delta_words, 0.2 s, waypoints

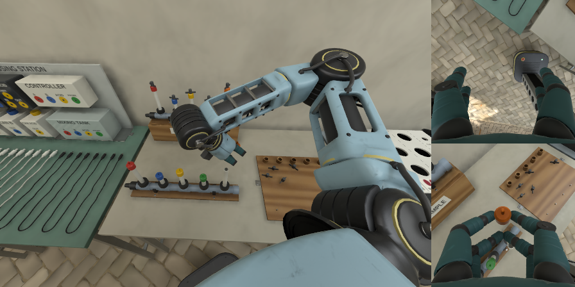R 53 362 304, 46 80 40, 64 2 -77, 19, tips 19 -18 130, 19 17 131, -19 7 127, -19 -6 127. L -462 320 -24, 0 100 0, 87 0 49, 112, tips 19 66 131, 19 -66 131, -19 -66 131, -19 66 131. Base. Head -29 47. Camera 1389, 0 73 68, 100 0 0

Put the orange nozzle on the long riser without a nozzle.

R left 28 down 15 near 45 tipaway 4 ccw 7 tipright 6 close 15t500510496i500483493m500497498r500504498 L left 1 tipaway 0 B500500500 E500500
